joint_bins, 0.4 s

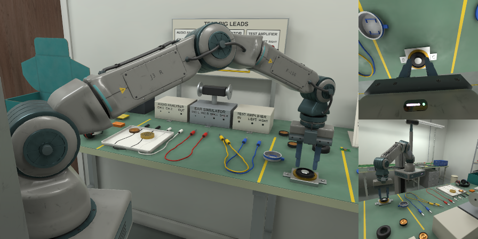R joints 52 63 -15 53 14 65 -45, 414 -590 47, -1 0 -100, -35 -94 1, 35. Torso joints 544. Camera -397 -279 430, 95 8 -30, 8 -100 1

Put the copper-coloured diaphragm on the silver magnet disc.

125 120 128 134 127 130 130 81 128
